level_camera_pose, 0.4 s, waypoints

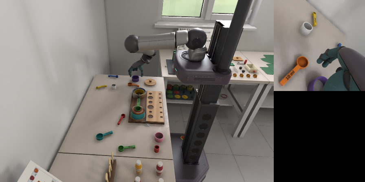R 6 764 1267, 0 100 0, -100 0 4, 74, tips 15 2 124, 24 91 126, 6 91 125, -10 40 66, -21 39 59. Base. Camera 845, 1 59 81, 100 -2 0
R502691567500600500400500504074t500500500i500500500m500500500r500500500l500500500 B500500500

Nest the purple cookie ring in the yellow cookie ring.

R500698579500600501400500504074t500499500i500499500
